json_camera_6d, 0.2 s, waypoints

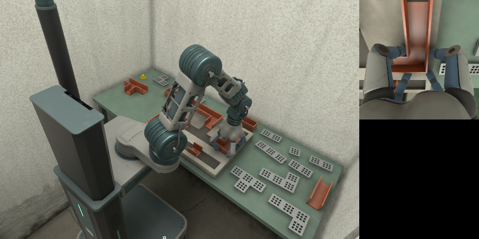R 210 126 1089, -6 74 67, 7 67 -74, 72, tips 0 -51 157, 43 0 156, 0 40 156, -43 0 156. Base. Camera 857, 6 -75 -66
{"arm": {"position": [0.210, 0.126, 1.089], "rotation": [0.996, -0.005, 0.089, 0.070, 0.671, -0.738], "gripper": 0.072, "thumb": [0.000, -0.051, 0.157], "index": [0.043, 0.000, 0.156], "middle": [0.000, 0.040, 0.156], "ring": [-0.043, 0.000, 0.156]}, "base": [0.000, 0.000, 0.000]}

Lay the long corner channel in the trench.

{"arm": {"position": [0.210, 0.126, 1.089], "rotation": [0.996, -0.006, 0.089, 0.070, 0.672, -0.737], "gripper": 0.094, "thumb": [0.000, -0.060, 0.158], "index": [0.055, 0.000, 0.157], "middle": [0.000, 0.054, 0.157], "ring": [-0.054, 0.000, 0.157]}, "base": [0.000, 0.000, 0.000]}
